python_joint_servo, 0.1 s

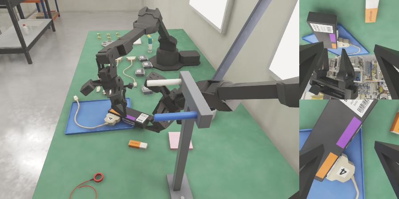R joints 56 47 48 15 86 54, 323 24 70, -23 14 -96, 0 99 15, 66. L joints 76 -6 131 -54 32 85, 238 126 109, 54 -39 -74, 54 84 -5, 66. Camera 307 602 552, -11 -79 -60, -99 12 2
right.servo_j([0.985, 0.817, 0.831, 0.270, 1.504, 0.946])
right.gripper.move(0.066)
left.servo_j([1.323, -0.109, 2.290, -0.939, 0.564, 1.486])
left.gripper.move(0.066)

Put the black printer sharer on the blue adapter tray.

right.servo_j([0.979, 0.799, 0.901, 0.377, 1.496, 1.180])
left.servo_j([1.323, -0.120, 2.303, -0.941, 0.564, 1.490])
